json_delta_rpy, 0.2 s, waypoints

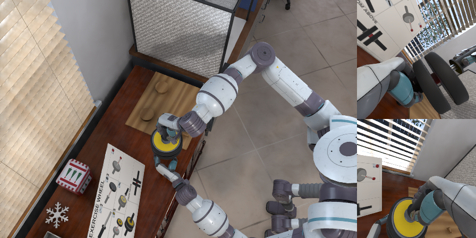R 855 -94 252, 8 9 -99, 79 -61 1, 22, tips 22 36 153, 33 76 154, 9 80 155. L 850 -84 77, 10 -99 1, -99 -10 0, 27, tips 22 -34 153, 28 -81 154, 7 -82 154. Base. Camera 710 510 1599, 7 -46 -89, -98 -18 2

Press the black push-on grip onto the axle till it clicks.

{"right": {"position": {"x": -0.2, "y": -0.7, "z": -25.3}, "rotation": {"roll": 0.1, "pitch": 0.1, "yaw": 0.0}, "grip": 0.06, "thumb": {"thumb_x": 1.3, "thumb_y": 26.4, "thumb_z": -8.5}, "index": {"index_x": -2.1, "index_y": -12.0, "index_z": -4.0}, "middle": {"middle_x": -0.5, "middle_y": -15.1, "middle_z": -6.2}}, "left": {"position": {"x": -0.3, "y": 0.5, "z": -0.4}, "rotation": {"roll": 0.0, "pitch": 0.2, "yaw": 0.0}, "grip": 0.10, "thumb": {"thumb_x": 3.9, "thumb_y": -39.0, "thumb_z": -15.0}, "index": {"index_x": 0.7, "index_y": 26.1, "index_z": -9.5}, "middle": {"middle_x": -0.5, "middle_y": 11.5, "middle_z": -3.9}}, "base": {"forward": 0.0, "left": -0.1, "turn_left": 0.0}}
